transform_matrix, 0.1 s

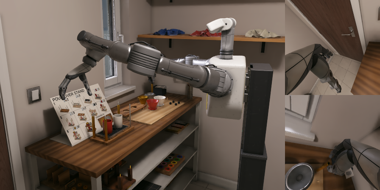R 695 -792 1029, 0 0 -100, 74 -67 0, 26, tips 15 30 134, 26 72 135, 6 72 136, -11 43 71. L 676 408 1230, 0 0 -100, -71 -71 0, 104, tips 9 10 133, 25 -112 135, 7 -113 135, -11 -113 131. Base. Camera -7 1433 1564, 32 -91 -27, -94 -33 -1
right matrix: 0.672 0.741 -0.002 0.695 0.741 -0.672 0.002 -0.792 0.000 -0.003 -1.000 1.029; gripper: 0.026; thumb: 0.015 0.030 0.134; index: 0.026 0.072 0.135; middle: 0.006 0.072 0.136; ring: -0.011 0.043 0.071
left matrix: 0.707 -0.708 -0.003 0.676 -0.708 -0.707 -0.002 0.408 -0.001 0.004 -1.000 1.230; gripper: 0.104; thumb: 0.009 0.010 0.133; index: 0.025 -0.112 0.135; middle: 0.007 -0.113 0.135; ring: -0.011 -0.113 0.131
base: 0.000 0.000 0.000

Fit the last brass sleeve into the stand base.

right matrix: 0.672 0.741 -0.002 0.695 0.741 -0.672 0.003 -0.792 0.001 -0.003 -1.000 1.019; gripper: 0.025; index: 0.026 0.071 0.135
left matrix: 0.707 -0.708 -0.003 0.677 -0.708 -0.707 -0.002 0.408 -0.001 0.004 -1.000 1.229
